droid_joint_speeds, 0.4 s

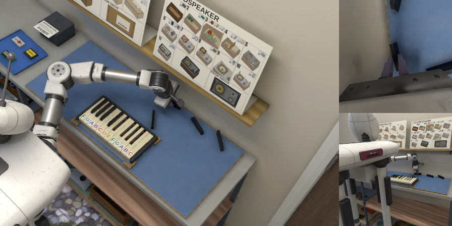R joints -41 103 84 99 96 79 19, 831 -96 41, 42 -3 -91, -90 -17 -40, 14. Torso joints 447. Base. Camera -78 -715 1480, 48 33 -81, 65 -76 7

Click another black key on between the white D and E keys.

[0.00, 0.01, 0.00, 0.01, 0.00, 0.00, -0.02, 1.00, 0.000, 0.000, 0.000, 0.000]
